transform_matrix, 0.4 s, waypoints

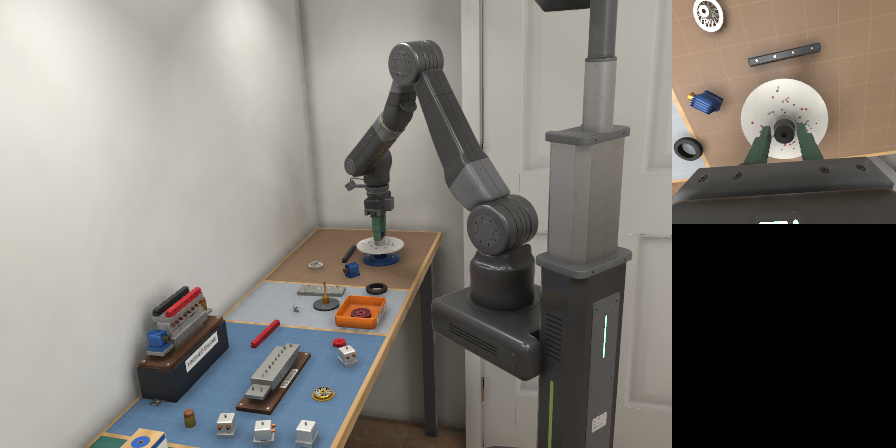R 552 -5 82, 0 0 -100, 58 -82 0, 37. Camera -888 990 688, 82 -48 -31, -53 -85 -7
matrix: 0.816 0.578 -0.003 0.552 0.578 -0.816 0.001 -0.005 -0.002 -0.002 -1.000 0.082; gripper: 0.037

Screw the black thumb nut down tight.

matrix: 0.102 0.995 -0.004 0.553 0.995 -0.102 -0.003 -0.005 -0.003 -0.003 -1.000 0.082
